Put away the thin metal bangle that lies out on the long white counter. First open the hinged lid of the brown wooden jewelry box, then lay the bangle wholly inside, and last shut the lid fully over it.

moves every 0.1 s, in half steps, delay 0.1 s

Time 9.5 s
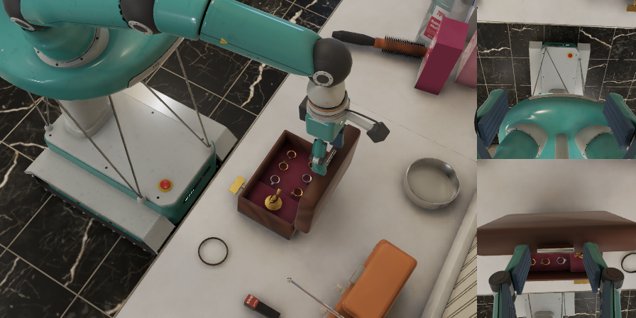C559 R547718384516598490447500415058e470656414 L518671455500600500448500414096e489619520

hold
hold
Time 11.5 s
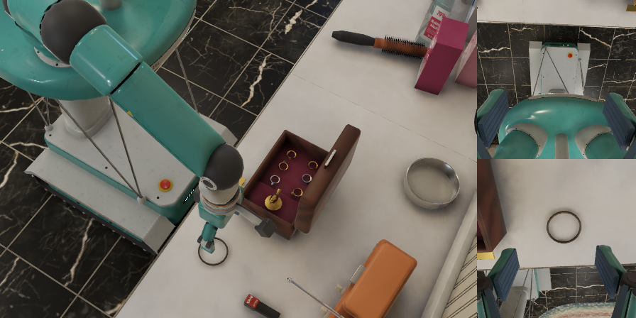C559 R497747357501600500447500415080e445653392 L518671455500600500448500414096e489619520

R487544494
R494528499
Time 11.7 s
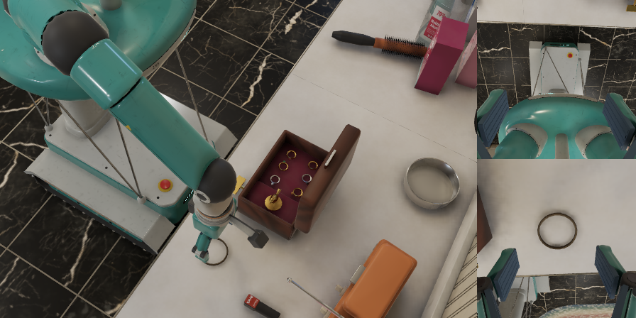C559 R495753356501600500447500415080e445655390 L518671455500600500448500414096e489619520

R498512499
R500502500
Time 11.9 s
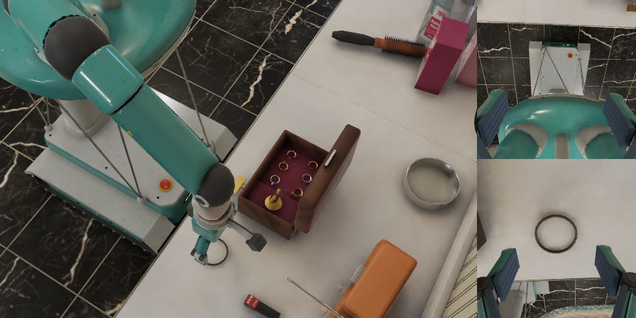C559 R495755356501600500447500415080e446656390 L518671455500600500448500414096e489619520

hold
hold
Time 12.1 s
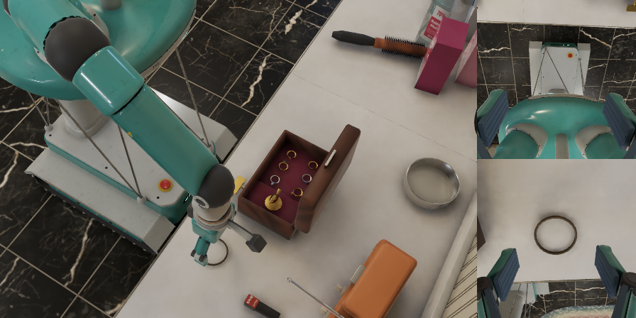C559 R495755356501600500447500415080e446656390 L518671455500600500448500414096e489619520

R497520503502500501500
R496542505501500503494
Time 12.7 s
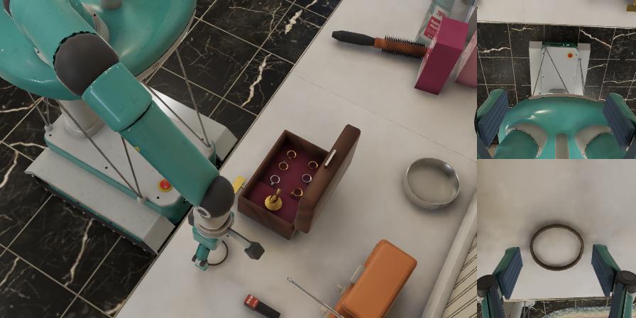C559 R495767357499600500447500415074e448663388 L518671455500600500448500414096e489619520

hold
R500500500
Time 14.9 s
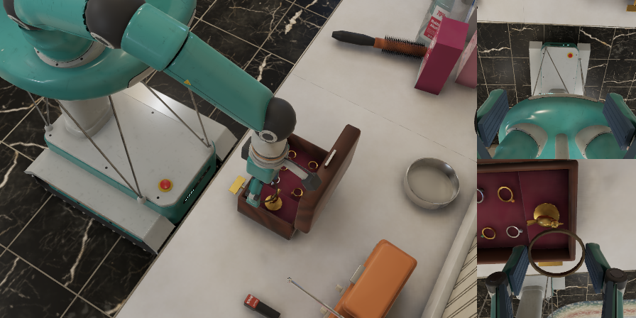C559 R523743384499600500447500415061e462654405 L518671455500600500448500414096e489619520

R565504567
R557506559
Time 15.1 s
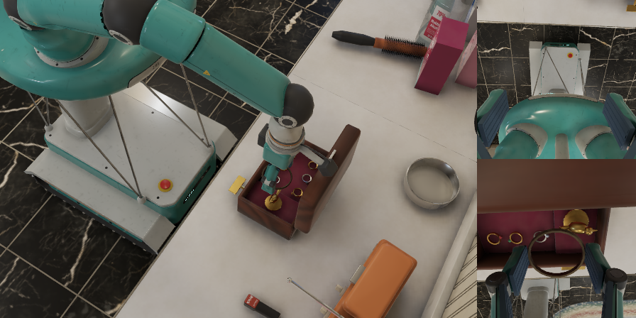C559 R530744391499600500447500415061e467657409 L518671455500600500448500414096e489619520

R547508548
R532510533
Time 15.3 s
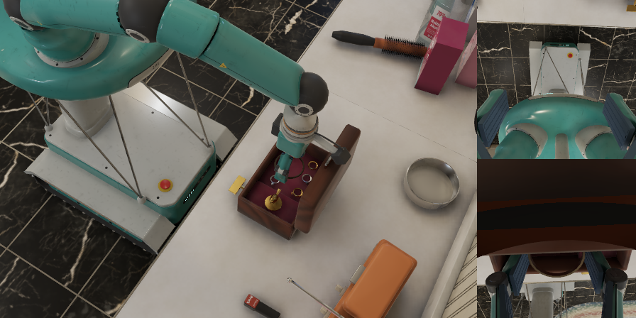C559 R535745396499600500447500415061e471660413 L518671455500600500448500414096e489619520

R518508519
R508504508
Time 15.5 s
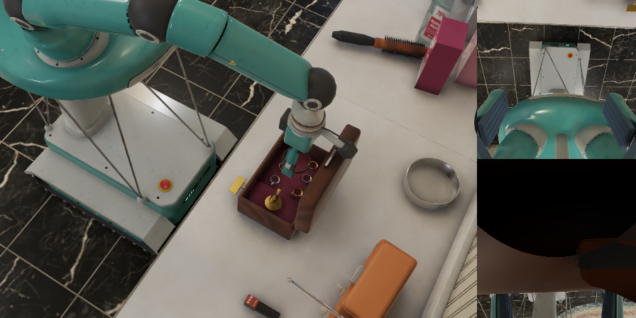C559 R538746398499600500447500415061e473661414 L518671455500600500448500414096e489619520

hold
hold
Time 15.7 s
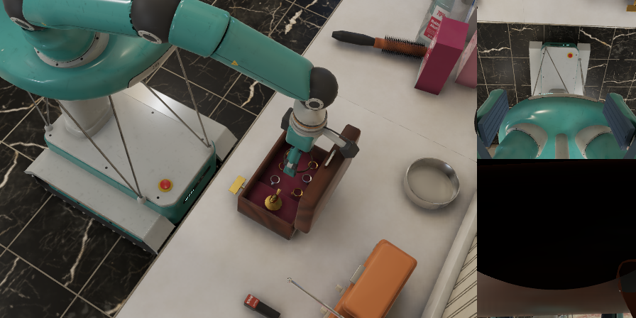C559 R538747399499600500447500415061e473662414 L518671455500600500448500414096e489619520

hold
R497516501
R497536501499500497500
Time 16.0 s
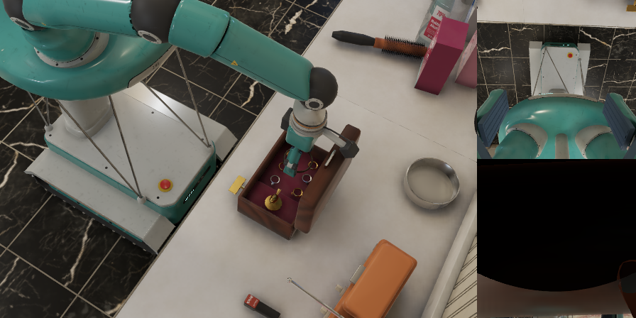C559 R538747399500600500447500415061e473662414 L518671455500600500448500414096e489619520

R497546501
R500542500
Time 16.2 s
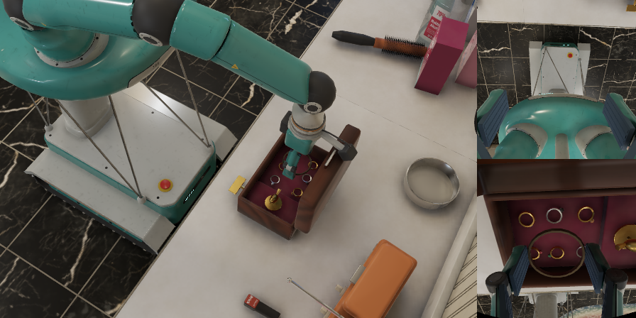C559 R538752399500600500447500415061e474664414 L518671455500600500448500414096e489619520

R499532502
R498518499
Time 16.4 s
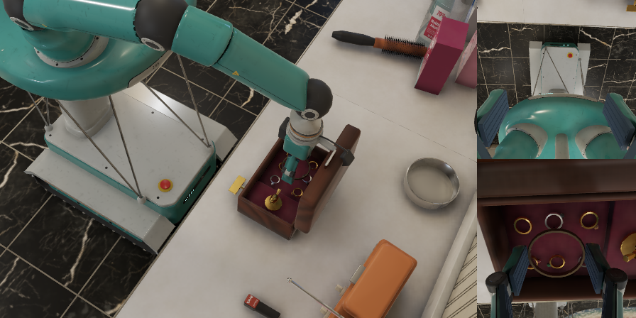C559 R538757399500600500447500415061e475667413 L518671455500600500448500414096e489619520

R498508499
R499502502500500500510
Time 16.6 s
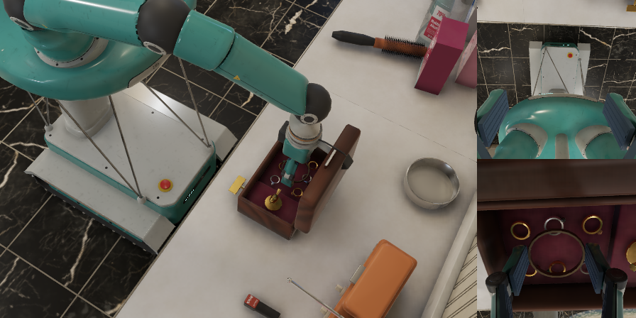C559 R538759399500600500447500415061e475667413 L518671455500600500448500414096e489619520

R499498502
hold
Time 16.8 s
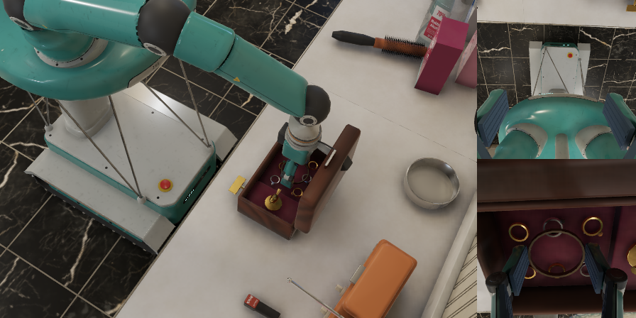C559 R538759399500600500447500415062e475668413 L518671455500600500448500414096e489619520

hold
hold
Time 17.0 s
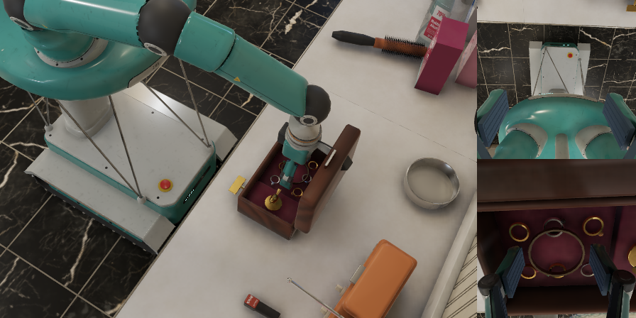C559 R538759399500600500447500415071e475667413 L518671455500600500448500414096e489619520

hold
R498478499
R498456499
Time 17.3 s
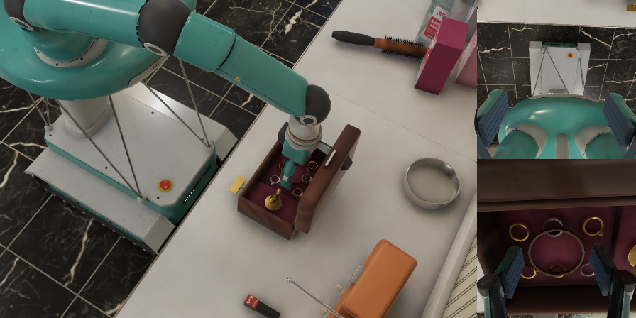C559 R538759399500600500447500415071e475667413 L518671455500600500448500414096e489619520

R496428500
R491408501500500500487
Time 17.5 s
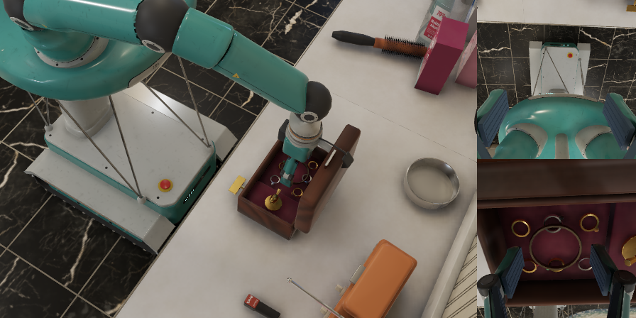C559 R538753399500600500447500415071e473662414 L518671455500600500448500414096e489619520

R489398500
R486398498
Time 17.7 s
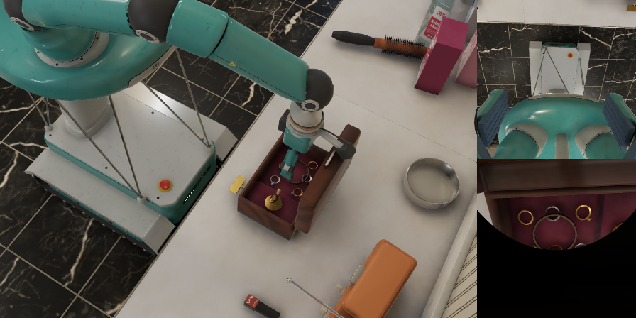C559 R537742399501600500447500415068e470656414 L518671455500600500448500414096e489619520

R483400493500500500500
R485404485497500497500
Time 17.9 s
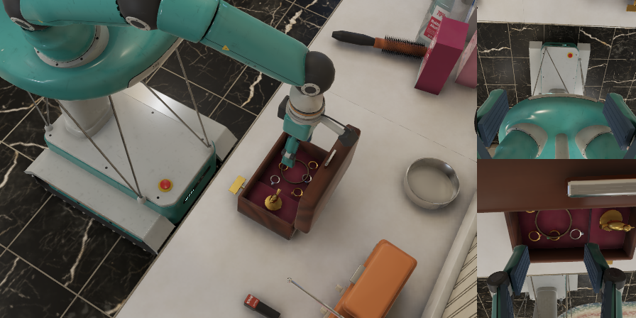C559 R535731398501600500447500415058e467650415 L518671455500600500448500414096e489619520

R502414470492500488500
R523428456490500483500
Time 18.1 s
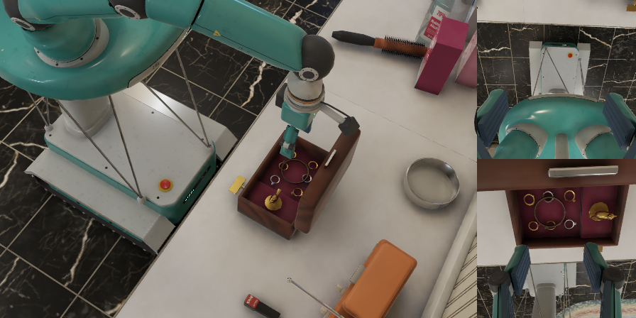C559 R534721396504600498447500415058e463646415 L518671455500600500448500414096e489619520

R542456453490500483500
R548482460490500487500
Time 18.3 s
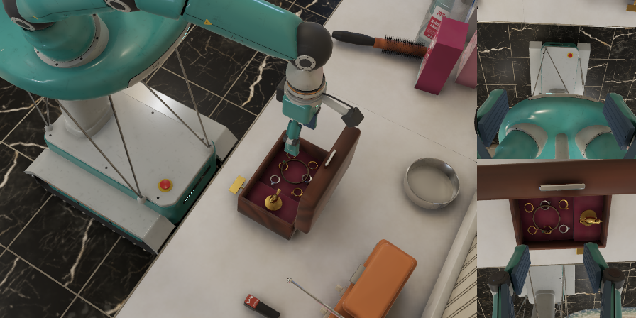C559 R537714391511599494447501415058e464647415 L517671455500600500448500414096e489619520

R540496473493500491500
R526496485
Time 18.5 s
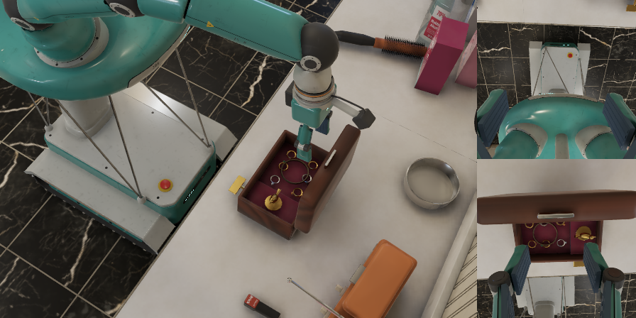C559 R542714387515599491447500415058e466650415 L518671455500600500448500414096e489619520

R512496492
hold
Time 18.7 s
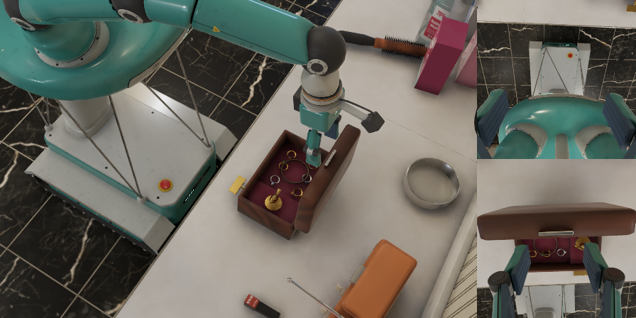C559 R545713385516598490447500415058e468652415 L518671455500600500448500414096e489619520

hold
hold
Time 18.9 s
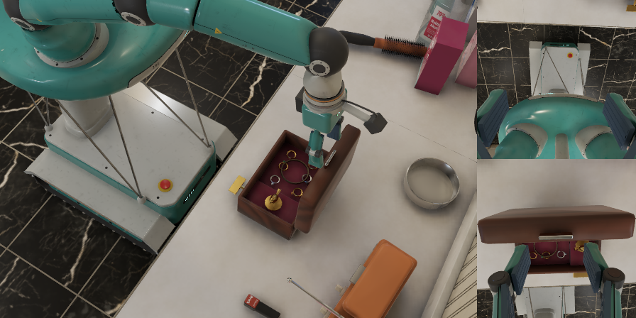C559 R545714385516598490447500415058e468652415 L518671455500600500448500414096e489619520

R503508499498500499500
R506518496498500499492
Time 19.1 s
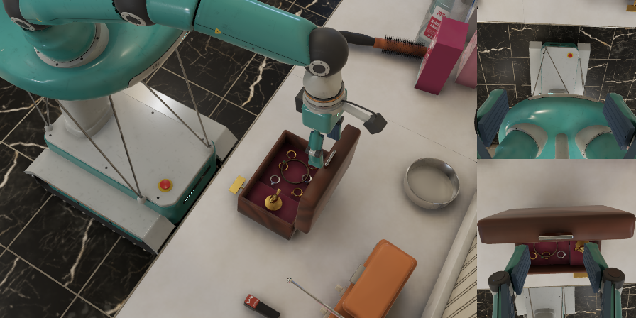C559 R545714385516598490447500415058e468653415 L518671455500600500448500414096e489619520

R506520496
R503510497
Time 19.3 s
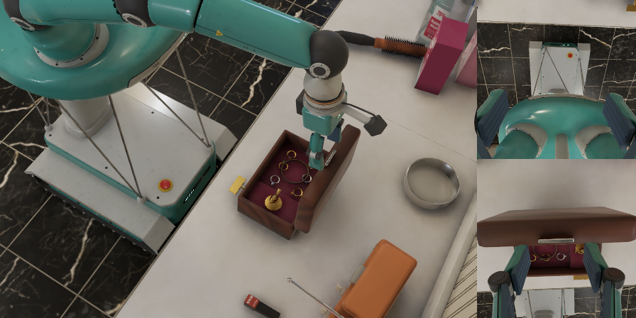C559 R546716385516598490447500415058e469654414 L518671455500600500448500414096e489619520

R500504500
hold
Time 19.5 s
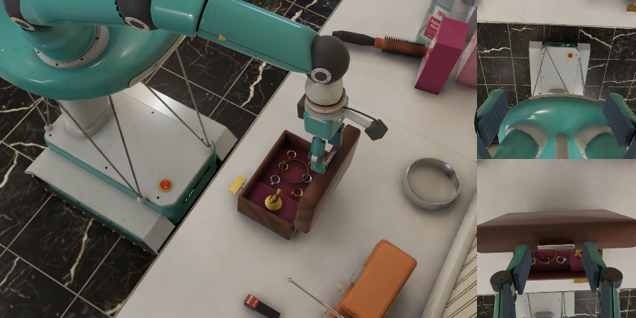C559 R546718384516598490447500415050e469654414 L518671455500600500448500414096e489619520

hold
R500496500500500500485
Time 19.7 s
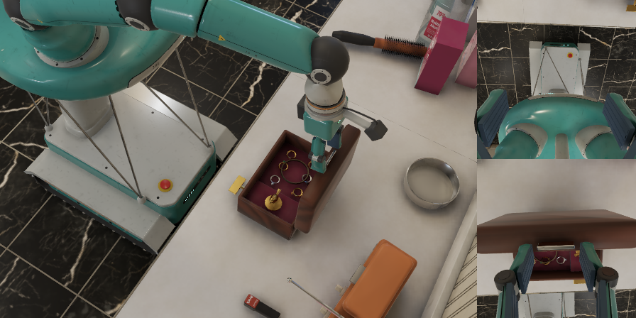C559 R546718384516598490447500415050e469655414 L518671455500600500448500414096e489619520

hold
hold
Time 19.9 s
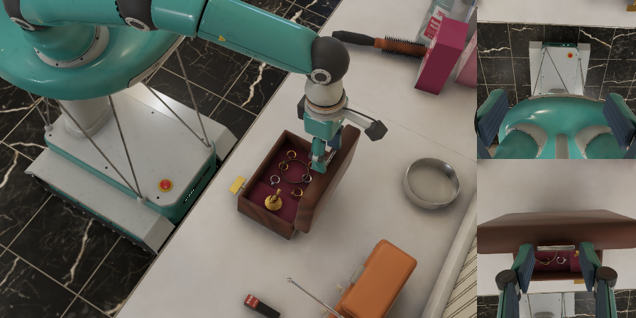C559 R546718384516598490447500415040e469655414 L518671455500600500448500414096e489619520

hold
R497498503
